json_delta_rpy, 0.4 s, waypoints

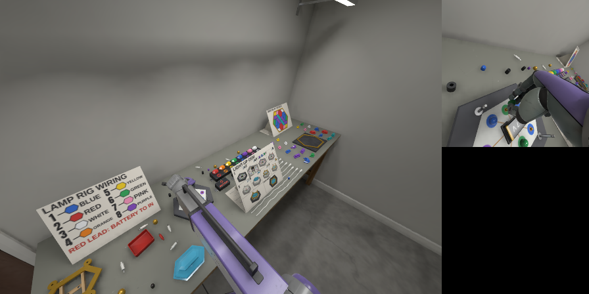R 689 233 935, 1 1 -100, 89 -45 1, 6, tips 16 37 121, 23 58 122, 6 58 123, -8 28 65, -17 31 56. Base. Camera 42 154 1703, 80 -17 -57, -21 -98 0

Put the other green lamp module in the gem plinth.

{"arm": {"position": {"x": -6.1, "y": -6.2, "z": -9.8}, "rotation": {"roll": -0.1, "pitch": 0.5, "yaw": -3.4}, "grip": 0.00, "thumb": {"thumb_x": -1.0, "thumb_y": 6.0, "thumb_z": -2.0}, "index": {"index_x": 0.0, "index_y": -2.5, "index_z": -0.5}, "middle": {"middle_x": 0.0, "middle_y": -5.0, "middle_z": -2.0}, "ring": {"ring_x": 0.0, "ring_y": 1.0, "ring_z": -2.0}, "little": {"little_x": 0.4, "little_y": 0.1, "little_z": 0.7}}, "base": {"forward": 0.0, "left": 0.2, "turn_left": 0.0}}
